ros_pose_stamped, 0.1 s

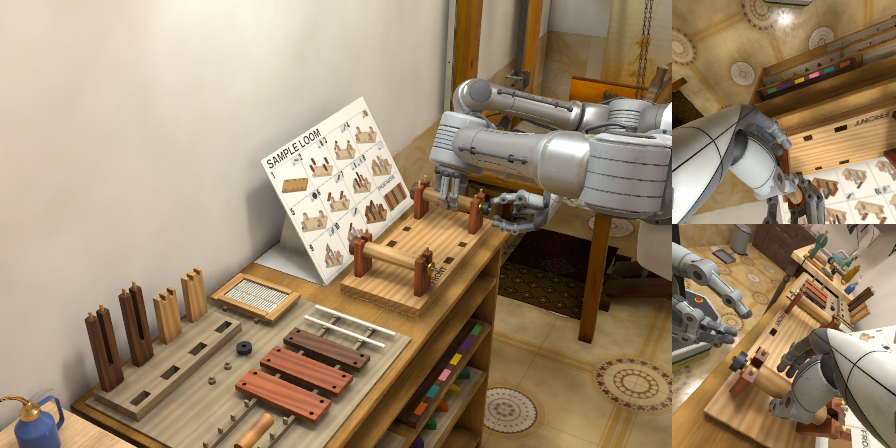R 663 -21 849, 2 -8 -100, -39 92 -9, 40, tips 14 23 134, 25 79 135, 7 79 135, -11 44 71. L 547 -35 861, 79 59 -15, 2 23 97, 36, tips 14 -25 134, 26 -77 136, 7 -77 135, -10 -43 71. Base. Camera -424 1069 1678, 71 -49 -51, -58 -82 -2
right_pose: {position: {x: 0.6626, y: -0.0211, z: 0.8486}, orientation: {x: -0.197, y: 0.979, z: -0.043, w: 0.004}}
right_gripper: {position: 0.0399}
right_thumb: {thumb_x: 0.0140, thumb_y: 0.0227, thumb_z: 0.1342}
right_index: {index_x: 0.0255, index_y: 0.0786, index_z: 0.1353}
right_middle: {middle_x: 0.0066, middle_y: 0.0791, middle_z: 0.1350}
right_ring: {ring_x: -0.0110, ring_y: 0.0437, ring_z: 0.0711}
left_pose: {position: {x: 0.5470, y: -0.0351, z: 0.8609}, orientation: {x: 0.281, y: 0.705, z: 0.554, w: 0.343}}
left_gripper: {position: 0.0363}
left_thumb: {thumb_x: 0.0143, thumb_y: -0.0247, thumb_z: 0.1337}
left_index: {index_x: 0.0257, index_y: -0.0771, index_z: 0.1355}
left_middle: {middle_x: 0.0070, middle_y: -0.0772, middle_z: 0.1354}
left_ring: {ring_x: -0.0105, ring_y: -0.0431, ring_z: 0.0715}
base: {forward: 0.0000, left: 0.0000, turn_left: 0.000}

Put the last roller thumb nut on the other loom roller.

right_pose: {position: {x: 0.6624, y: -0.0209, z: 0.8482}, orientation: {x: -0.197, y: 0.979, z: -0.044, w: 0.004}}
right_thumb: {thumb_x: 0.0136, thumb_y: 0.0222, thumb_z: 0.1342}
right_index: {index_x: 0.0254, index_y: 0.0785, index_z: 0.1353}
right_middle: {middle_x: 0.0064, middle_y: 0.0794, middle_z: 0.1355}
right_ring: {ring_x: -0.0109, ring_y: 0.0437, ring_z: 0.0708}
left_pose: {position: {x: 0.5425, y: -0.0224, z: 0.8675}, orientation: {x: 0.198, y: 0.758, z: 0.504, w: 0.365}}
left_gripper: {position: 0.0364}
left_thumb: {thumb_x: 0.0140, thumb_y: -0.0243, thumb_z: 0.1338}
left_middle: {middle_x: 0.0070, middle_y: -0.0770, middle_z: 0.1354}
left_ring: {ring_x: -0.0103, ring_y: -0.0432, ring_z: 0.0708}
base: {forward: 0.0001, left: 0.0000, turn_left: 0.000}
